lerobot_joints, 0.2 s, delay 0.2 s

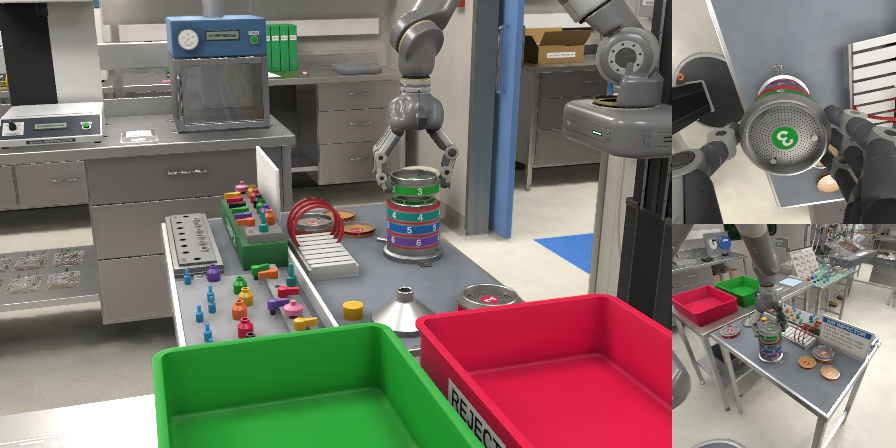R joints 35 37 51 114 -55 56 35, 544 57 164, 0 0 -100, 98 -18 0, 102, tips 0 -63 176, 30 56 178, 0 63 178, -30 57 178. Torso joints 885. Base. Camera 962 1497 539, -17 -94 -30, -98 18 -1
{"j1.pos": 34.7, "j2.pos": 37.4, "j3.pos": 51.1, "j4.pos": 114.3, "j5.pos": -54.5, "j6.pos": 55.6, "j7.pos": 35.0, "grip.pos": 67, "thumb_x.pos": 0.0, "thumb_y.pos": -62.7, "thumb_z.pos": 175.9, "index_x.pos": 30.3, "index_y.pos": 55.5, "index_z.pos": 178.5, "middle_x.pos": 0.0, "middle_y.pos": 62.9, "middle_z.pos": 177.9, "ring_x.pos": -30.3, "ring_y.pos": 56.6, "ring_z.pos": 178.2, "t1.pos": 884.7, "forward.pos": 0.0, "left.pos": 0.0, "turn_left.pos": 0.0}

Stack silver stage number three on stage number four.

{"j1.pos": 34.2, "j2.pos": 37.7, "j3.pos": 50.7, "j4.pos": 114.2, "j5.pos": -54.8, "j6.pos": 55.4, "j7.pos": 35.4, "grip.pos": 57, "thumb_x.pos": 0.0, "thumb_y.pos": -44.0, "thumb_z.pos": 175.5, "index_x.pos": 30.3, "index_y.pos": 48.4, "index_z.pos": 178.4, "middle_x.pos": 0.0, "middle_y.pos": 47.3, "middle_z.pos": 177.9, "ring_x.pos": -30.3, "ring_y.pos": 48.9, "ring_z.pos": 178.2, "t1.pos": 884.7, "forward.pos": 0.0, "left.pos": 0.0, "turn_left.pos": 0.0}
